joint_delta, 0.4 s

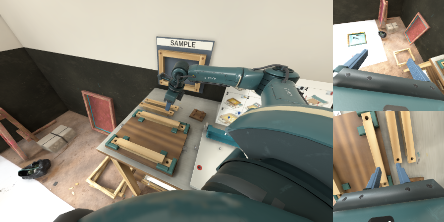R joints 80 73 -82 109 -102 75 8, 470 -353 122, 28 2 -96, 48 -87 12, 42. L joints -43 67 86 142 -99 89 28, 330 418 320, 75 11 -65, 7 -99 -9, 110. Torso joints 418. Base. Head -37 41. Camera 96 -50 504, 60 -45 -66, -60 -80 0

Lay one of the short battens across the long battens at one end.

R525470500266627445284500
